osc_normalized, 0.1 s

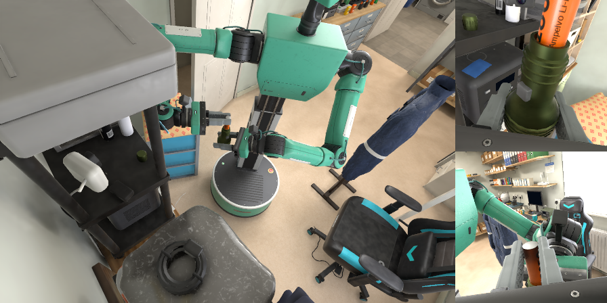R 475 -263 1420, -18 98 0, 98 18 2, 17. L 474 -280 1298, -16 -94 -28, -98 18 -2, 48. Camera 1043 -282 2021, -58 5 -81, -10 99 13

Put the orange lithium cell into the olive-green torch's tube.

[0.000, 0.000, -0.042, 0.000, 0.000, 0.000, 1.00, 0.000, 0.000, 0.000, 0.000, 0.000, 0.000, 0.30]
